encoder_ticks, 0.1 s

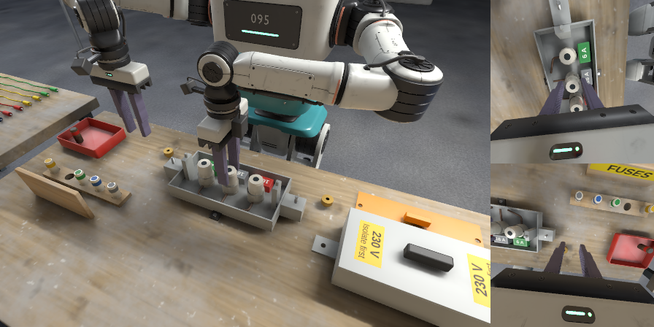R joints 108 46 -99 108 -77 90 -122, 433 -202 128, 0 0 -100, 5 -100 0, 36. L joints 89 22 -85 101 -90 94 170, 424 48 72, 0 0 -100, -100 -2 0, 44. Torso joints 337. Base. Camera 807 294 521, -65 -34 -68, -45 89 -2
3282,2576,920,3273,1175,3075,655,36,3061,2295,1076,3192,1022,3122,3983,44,337,0,0,2048

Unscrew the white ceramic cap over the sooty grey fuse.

3282,2576,920,3273,1175,3075,655,36,3060,2295,1077,3192,1022,3122,3787,44,337,0,0,2048
